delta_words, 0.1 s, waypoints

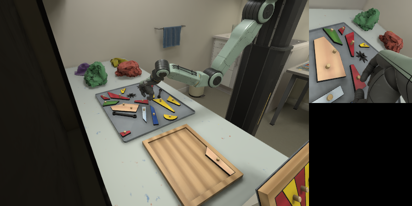R -58 500 864, -1 100 3, -58 -3 81, 9, tips 22 36 129, 23 77 130, 8 53 89, -13 49 79. Base. Camera 566, -1 53 85, 100 2 0

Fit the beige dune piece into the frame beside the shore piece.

R left 34 down 3 away 60 cw 4 open 1t500499500i500500500m500500500r500500499
